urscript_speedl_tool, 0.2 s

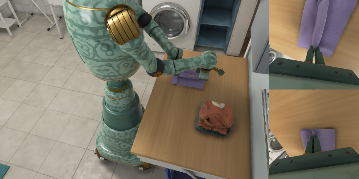R 336 953 960, 4 94 34, -27 34 -90, 2. L 194 950 1005, 15 94 31, -27 34 -90, 9. Base. Camera 1790, -5 73 68, 100 6 0

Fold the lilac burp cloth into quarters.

speedl(in_tool([0.002, 0.017, 0.017, 0.00, 0.00, 0.00]), a=5) # right
rq_move(245) # right
speedl(in_tool([0.000, 0.023, 0.015, 0.01, 0.01, 0.00]), a=5) # left
rq_move(244) # left
set_base([0.000, 0.000, 0.00])
